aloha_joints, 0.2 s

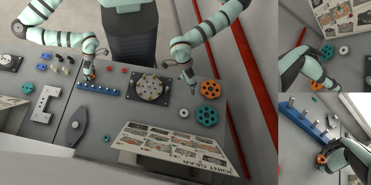R joints 49 67 -74 137 62 -116 153, 370 -245 13, 0 0 -100, 87 -50 0, 21, tips 13 22 104, 21 55 105, 5 55 105. L joints 84 59 -82 108 83 -101 134, 539 204 120, 0 0 -100, -87 -50 0, 60, tips 13 9 103, 14 -89 104, 5 -37 66. Torso joints 270. Base. Camera 851 -31 924, -36 2 -93, 14 99 -3
[1.471, 1.022, -1.429, 1.876, 1.450, -1.760, 2.340, 0.74, 0.013, 0.009, 0.103, 0.014, -0.089, 0.104, 0.005, -0.037, 0.066, 0.860, 1.167, -1.296, 2.390, 1.081, -2.024, 2.674, 0.26, 0.013, 0.022, 0.104, 0.021, 0.055, 0.105, 0.005, 0.055, 0.105, 0.270, 0.000, 0.000, 0.000]

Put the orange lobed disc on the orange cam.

[1.471, 1.022, -1.429, 1.876, 1.450, -1.760, 2.340, 0.76, 0.013, 0.010, 0.103, 0.013, -0.089, 0.104, 0.005, -0.037, 0.063, 0.860, 1.167, -1.296, 2.390, 1.080, -2.023, 2.674, 0.07, 0.014, 0.040, 0.099, 0.019, 0.046, 0.102, 0.005, 0.046, 0.102, 0.270, 0.000, 0.000, 0.000]
